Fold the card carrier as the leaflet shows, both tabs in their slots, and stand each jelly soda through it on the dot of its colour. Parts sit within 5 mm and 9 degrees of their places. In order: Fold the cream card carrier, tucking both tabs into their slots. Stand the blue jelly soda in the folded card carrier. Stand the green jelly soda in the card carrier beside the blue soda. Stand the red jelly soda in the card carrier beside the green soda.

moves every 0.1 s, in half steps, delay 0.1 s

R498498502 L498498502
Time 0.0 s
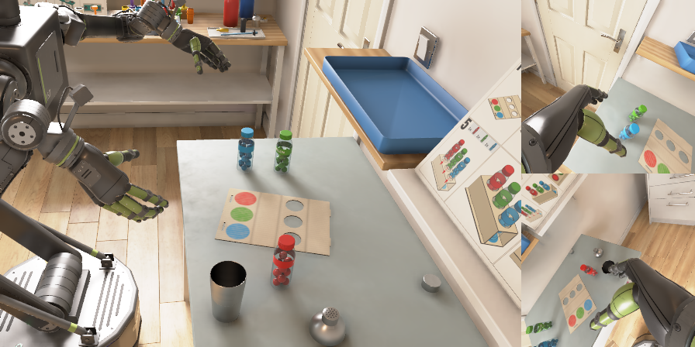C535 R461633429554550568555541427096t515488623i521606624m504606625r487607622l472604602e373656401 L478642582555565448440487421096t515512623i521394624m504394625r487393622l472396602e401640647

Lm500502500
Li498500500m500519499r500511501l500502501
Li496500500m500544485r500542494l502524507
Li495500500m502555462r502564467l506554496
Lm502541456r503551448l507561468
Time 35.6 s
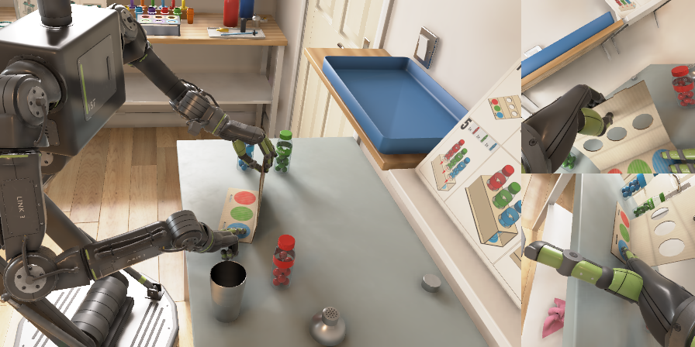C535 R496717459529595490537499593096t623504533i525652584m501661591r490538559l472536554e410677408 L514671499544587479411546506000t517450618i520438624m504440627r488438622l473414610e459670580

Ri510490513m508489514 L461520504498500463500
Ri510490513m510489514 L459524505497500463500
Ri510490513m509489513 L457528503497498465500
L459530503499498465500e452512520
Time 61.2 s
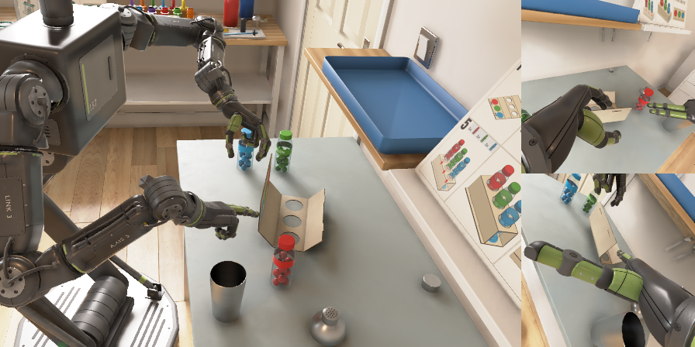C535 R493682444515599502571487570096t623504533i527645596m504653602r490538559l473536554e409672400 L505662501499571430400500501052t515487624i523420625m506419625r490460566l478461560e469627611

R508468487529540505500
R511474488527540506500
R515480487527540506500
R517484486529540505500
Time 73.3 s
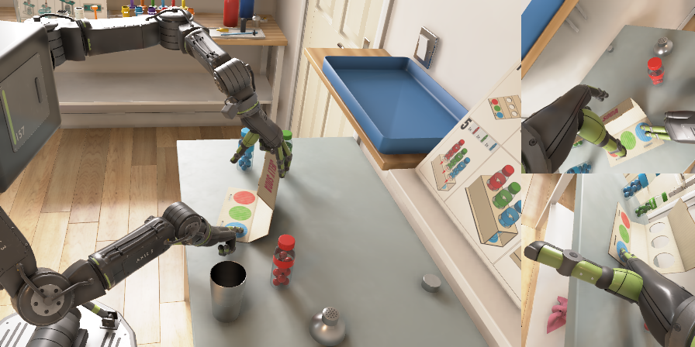C535 R494716460527595487539502592096t623504533i525651587m502659593r490538559l473536554e421673391 L514661486487599502402487512096t515512623i523394624m507394626r490460566l478461560e455606554

Ri509498503m508489513
Ri510494509m508489513
Ri508490513m508489513
R491524496i506490513m506491512
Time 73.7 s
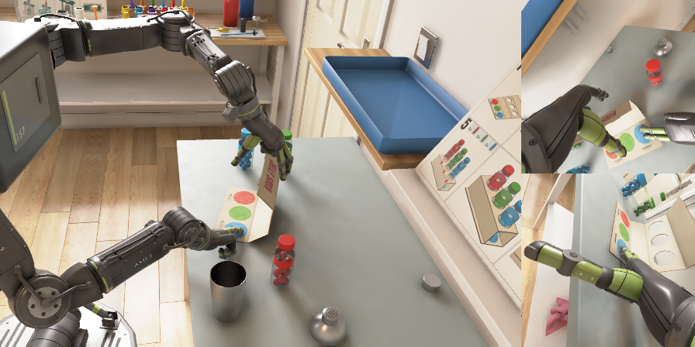C535 R495717459528595488539500592096t623504533i529653584m505661591r490538559l473536554e420673390 L514661485487599502402487512096t515512623i523394624m507394626r490460566l478461560e456606553

Ri504490513m504493510
Ri502490513m502494509
Ri500491513m500493510 L500498502
Ri498491513m499492511
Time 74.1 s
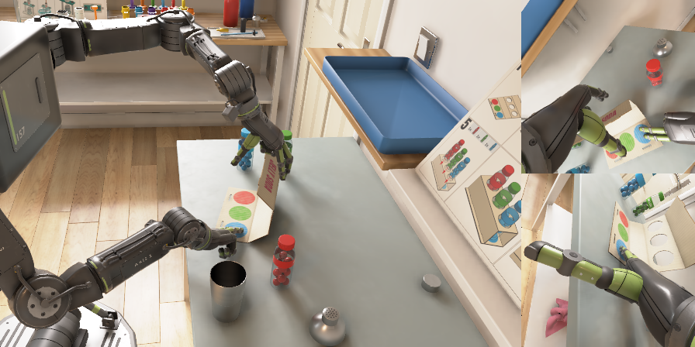C535 R495716459527596489540499592096t623504533i529651585m506660593r490538559l473536554e420673390 L514661485487599502402487512096t515512623i523394624m507394626r490460566l478461560e456606553

Ri498491513m498489514
Ri499491513
Ri501491513m502489514
Ri503490513m505489514 L502500500501500504500
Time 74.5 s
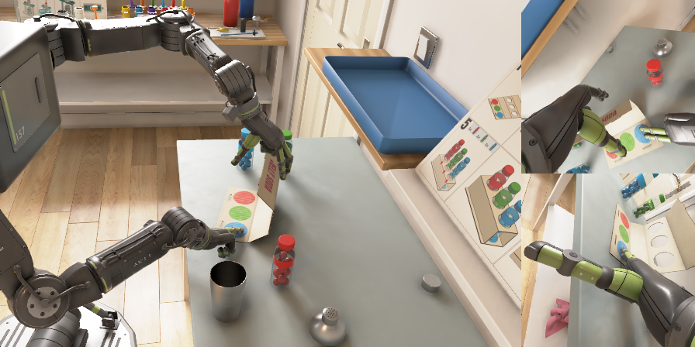C535 R494716460528595489539499592096t623504533i525651586m502659594r490538559l473536554e420673390 L514661486487599502402487512096t515512623i523394624m507394626r490460566l478461560e456606553

R496530491i506490513m507489513 L506504499502500508500
R496536491i508490513m509489513 L512510499501500516500
R494540491i509489513m510488513 L518516498503500524500
R492540491i508490513m510488513 L524518497504500530500
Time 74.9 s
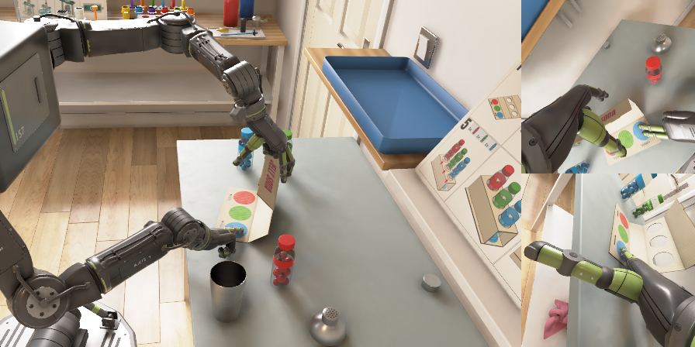C535 R495717460529595490539498592096t623504533i528651587m504659595r490538559l473536554e419673390 L515662485478597503403478511096t515512623i523394624m507394626r490460566l478461560e457607550

L526520497503500534500
L524524497503500534500
Ri504490513m506489513 L522526497505500534500
Ri502491513m503489513 L512528499505500532500
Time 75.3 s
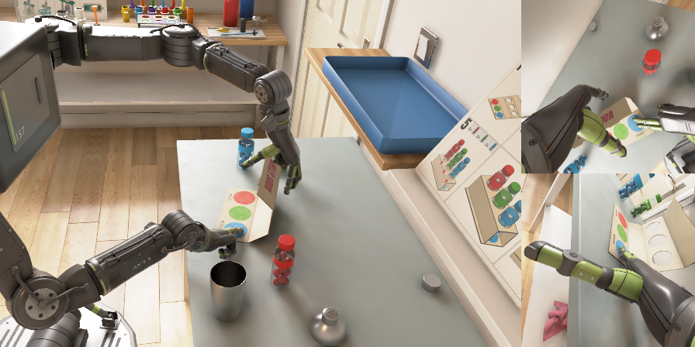C535 R495717460529595492540496592096t623504533i530651587m507659594r490538559l473536554e419674390 L520667484454589505412454511096t515512623i523394624m507394626r490460566l478461560e461609536

Ri500491513m501489513 L500534502504500528500
Ri498491513m500489513 L487542507502500520500
Ri498491513m500489513 L479542507501500512500
Rm501489513 L477540507501500506500
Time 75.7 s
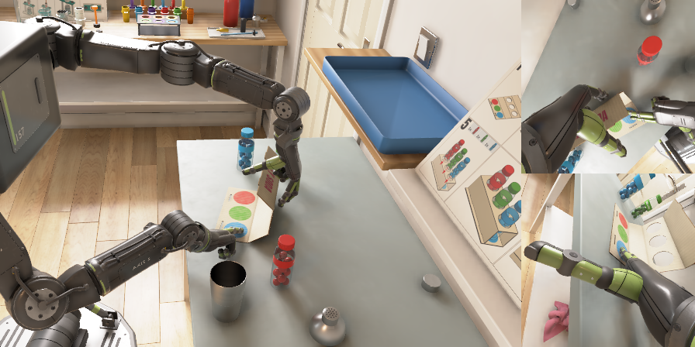C535 R495717460529595492539496592096t623504533i526651587m503659594r490538559l473536554e419674390 L518675484438578507422438510096t515512623i523394624m507394626r490460566l478461560e463614521

Ri502491513m503489513 L481532506e501510522
Ri505490513m506489513 L487526505
Ri507490513m508489513 L495516503
Ri509490513m510489513 L497510503
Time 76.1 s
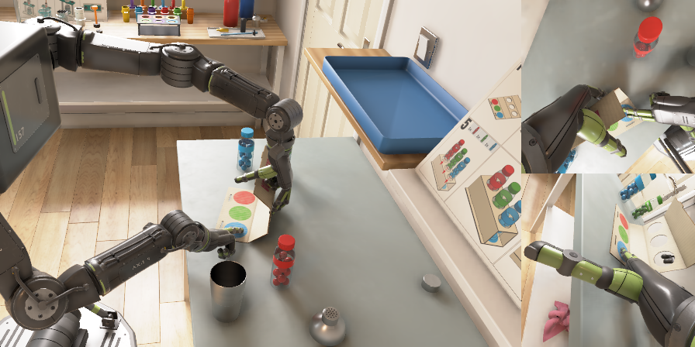C535 R494717460529595492538496592096t623504533i526651587m502659594r490538559l473536554e419674390 L514681485437577508423437509096t515512623i523394624m507393625r490460566l478461560e463617525

Ri510490513m511488513
Ri509490513m511488513
Rm509488513
Ri505490513m507489512 Lr500499501
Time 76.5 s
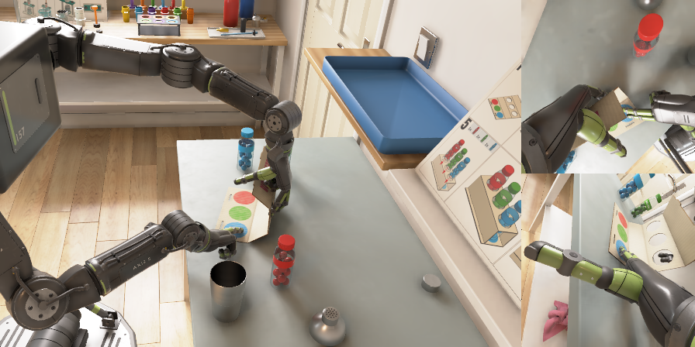C535 R495717460529595492540496592096t623504533i530651586m507659594r490538559l473536554e419674390 L514682485437578508423437509096t515512623i523394624m507393625r490460566l478461560e462618526

Ri503490513m504490512
Ri500491513m501492511
Ri498491513m499493510 L500502502
Ri498491513m498492510
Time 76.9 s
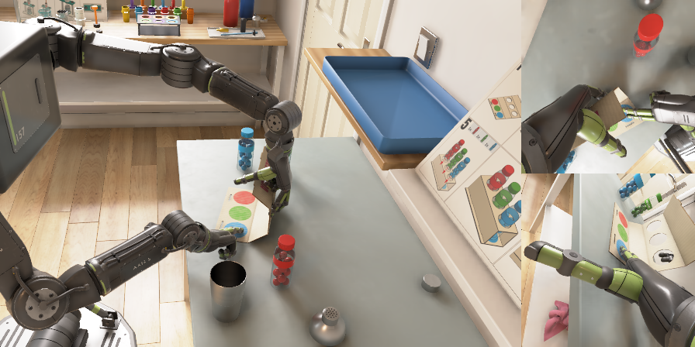C535 R495717460528595491540497592096t623504533i528652585m505660592r490538559l473536554e419674390 L514682485437578508423437509096t515513623i523394624m507393625r490459566l478461560e462618526

Ri499491513m499489513
Ri501491513m502489514 L500500502
Ri505491513m505490513
Ri508490513m508490512 L498500502t500495501i500508501m500505499
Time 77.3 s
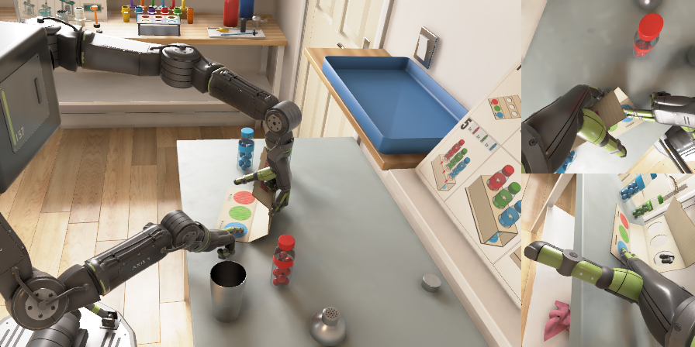C535 R494717460529595491539497592096t623504533i524651586m501660593r490538559l473536554e419674390 L514682485437578508423437509096t515513623i523394624m507393625r490459566l478461560e462618525

Ri510490513m511489513 L482496504m500505499
Ri510490513m512488513 L464490506t500495501i500507501m500505500
Ri510490513m511489512 L459490509t500493500i500499500m500506500
Ri508490513m509490512 L461494508t500494500m500506500
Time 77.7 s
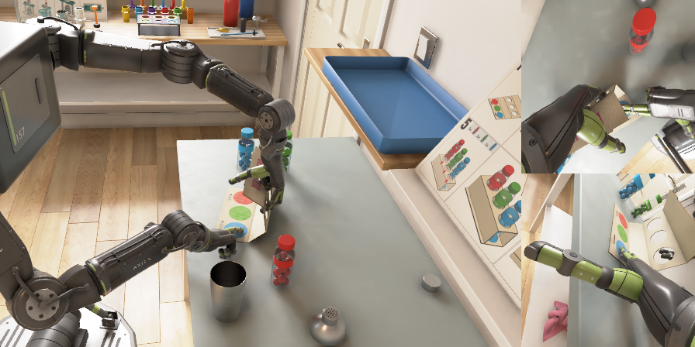C535 R495717460529595492539496592096t623504533i529650587m506659594r490538559l473536554e419674390 L509681486437578508423437509092t515507624i523401625m506399625r490459567l478461560e462617531

Ri505490513m506492510 L460498506t500495500m500506500r500501499
Ri502490513m503492510 L458502505500500498500t500494500m500506500
Ri500491513m501491512 L458508505499500494500t500494500m500506500
Ri498491513m499490512 L460512506499500494500t500494500m500505500e488496539
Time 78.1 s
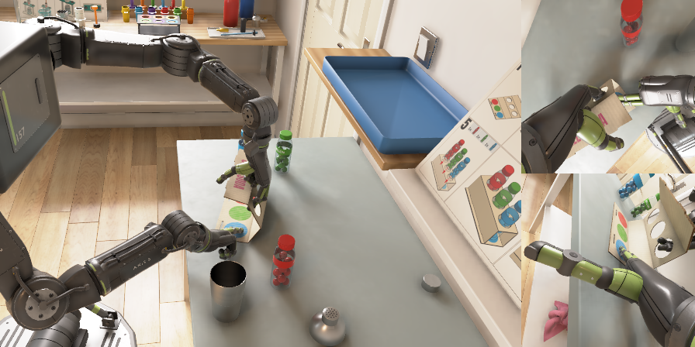C535 R495717460528595492540496592096t623504533i530651586m506660593r490538559l473536554e419674390 L500681487439579508422438509081t515499624i523399625m506407625r490460566l478461560e460617541

Ri498491513m498489514 L460516506499500496500t500494500m500505500
Ri499491513 L462520506499500496500t500494500m500505500
Ri501491513 L464524506499500496500t500495500m500505500
Ri505491513m505489514 L470524504499500496500t500495500m500505500
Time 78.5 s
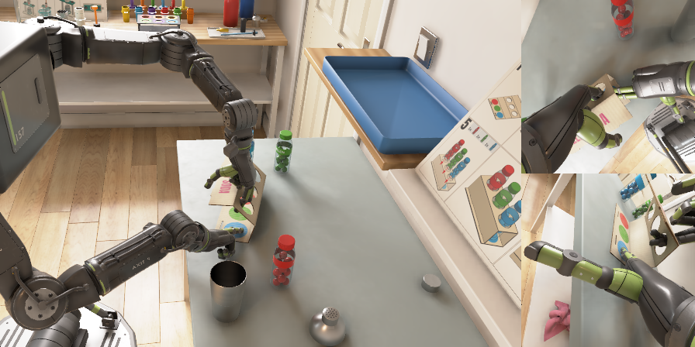C535 R494717460529595491539497592096t623504533i525651586m501660593r490538559l473536554e419674390 L492685488442581507419442509071t515492624i523399625m506413625r490460566l478461560e457617549

Ri508490513m508489514 L482520504499500494500t500496500m500505500
Ri510490513m511489513 L492512502498500492500t500496500m500505500
Ri510490513m512489513 L498508500498500492500t500497500m500505500
Ri510490513m512489513 L500506500498500492500t500497500m500504500
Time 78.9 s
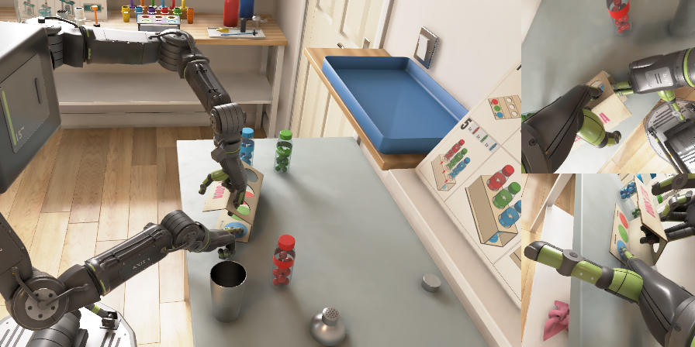C535 R495717460529595491539497592096t623504533i528651586m505660593r490538559l473536554e419674390 L488689488447584506416446510063t515487624i523399625m506419625r490460566l478461560e455619553

Ri508490513 L500506502498500492500t500497500m500505500
Ri505490513m507489513 L500506502498500490500t500497500m500504500
Ri502491513m504489514 L500510502499500488500t500497500m500499500
Ri500491513m501489514 L498512502499500488500
